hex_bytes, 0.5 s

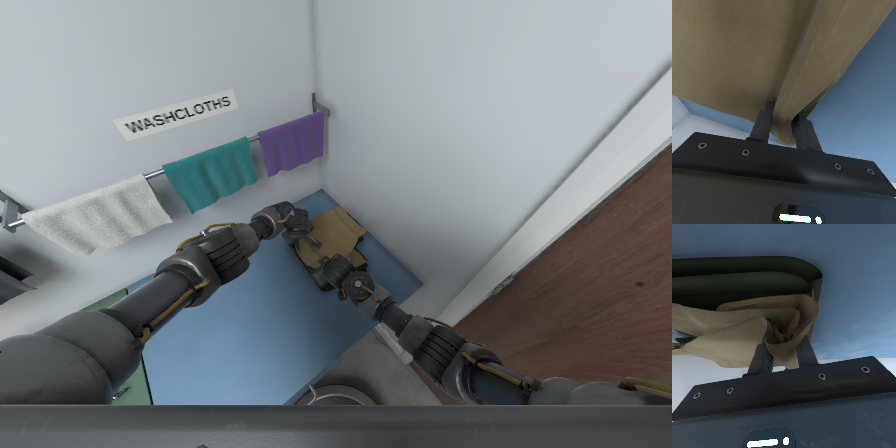R -45 768 433, -26 81 53, -78 14 -61, 27. L -146 767 566, -13 91 40, -78 16 -61, 29. Base. Head 0 50. Camera 1622, 0 77 64, 100 0 0

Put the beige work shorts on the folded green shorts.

8087B280A88980879ADF48087AC80E8CC7FB7A4DD8800800800800800
